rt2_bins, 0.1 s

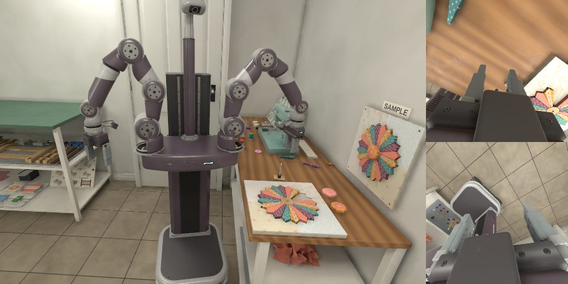R 92 -393 128, 0 0 -100, -56 -83 0, 94. L 50 500 132, -7 1 -100, 98 18 -7, 40. Base. Camera 1006 -48 576, -91 14 -38, 14 99 3

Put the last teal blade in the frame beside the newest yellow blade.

0 128 128 128 128 128 128 0 108 135 127 127 130 115 146 128 128 128
